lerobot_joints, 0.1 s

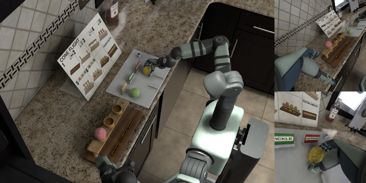R joints 127 69 42 111 47 29 -3, 533 -383 34, 30 27 -91, 68 -73 1, 62, tips 13 3 105, 18 77 105, 3 79 105, -11 79 102. L joints 167 82 56 107 84 -36 -64, 382 330 258, -14 -39 -91, -94 33 0, 81, tips 13 10 103, 18 -89 104, 3 -90 105, -11 -90 102. Torso joints 739. Base. Camera 64 819 1506, 25 -56 -79, -90 -43 2
{"right_j1.pos": 126.8, "right_j2.pos": 69.2, "right_j3.pos": 41.9, "right_j4.pos": 111.0, "right_j5.pos": 47.3, "right_j6.pos": 28.9, "right_j7.pos": -2.6, "right_grip.pos": 77, "right_thumb_x.pos": 12.6, "right_thumb_y.pos": 3.3, "right_thumb_z.pos": 105.0, "right_index_x.pos": 17.7, "right_index_y.pos": 76.6, "right_index_z.pos": 105.3, "right_middle_x.pos": 3.4, "right_middle_y.pos": 78.7, "right_middle_z.pos": 105.2, "right_ring_x.pos": -10.7, "right_ring_y.pos": 79.0, "right_ring_z.pos": 102.4, "left_j1.pos": 166.6, "left_j2.pos": 81.5, "left_j3.pos": 56.4, "left_j4.pos": 106.7, "left_j5.pos": 84.1, "left_j6.pos": -36.4, "left_j7.pos": -63.7, "left_grip.pos": 100, "left_thumb_x.pos": 12.6, "left_thumb_y.pos": 10.3, "left_thumb_z.pos": 103.3, "left_index_x.pos": 17.8, "left_index_y.pos": -89.0, "left_index_z.pos": 104.3, "left_middle_x.pos": 3.4, "left_middle_y.pos": -89.5, "left_middle_z.pos": 105.3, "left_ring_x.pos": -10.6, "left_ring_y.pos": -90.1, "left_ring_z.pos": 102.1, "t1.pos": 739.0, "forward.pos": 0.0, "left.pos": 0.0, "turn_left.pos": 0.0}

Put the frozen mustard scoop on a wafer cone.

{"right_j1.pos": 126.8, "right_j2.pos": 69.3, "right_j3.pos": 41.9, "right_j4.pos": 110.9, "right_j5.pos": 47.2, "right_j6.pos": 28.9, "right_j7.pos": -2.7, "right_grip.pos": 79, "right_thumb_x.pos": 12.5, "right_thumb_y.pos": 0.8, "right_thumb_z.pos": 104.0, "right_index_x.pos": 17.7, "right_index_y.pos": 76.5, "right_index_z.pos": 105.3, "right_middle_x.pos": 3.4, "right_middle_y.pos": 77.9, "right_middle_z.pos": 105.2, "right_ring_x.pos": -10.8, "right_ring_y.pos": 79.0, "right_ring_z.pos": 102.4, "left_j1.pos": 166.6, "left_j2.pos": 81.6, "left_j3.pos": 56.4, "left_j4.pos": 106.8, "left_j5.pos": 84.1, "left_j6.pos": -36.4, "left_j7.pos": -63.7, "left_grip.pos": 100, "left_thumb_x.pos": 12.6, "left_thumb_y.pos": 10.3, "left_thumb_z.pos": 103.3, "left_index_x.pos": 17.8, "left_index_y.pos": -89.0, "left_index_z.pos": 104.3, "left_middle_x.pos": 3.4, "left_middle_y.pos": -89.5, "left_middle_z.pos": 105.3, "left_ring_x.pos": -10.6, "left_ring_y.pos": -90.1, "left_ring_z.pos": 102.1, "t1.pos": 739.0, "forward.pos": 0.0, "left.pos": 0.0, "turn_left.pos": 0.0}
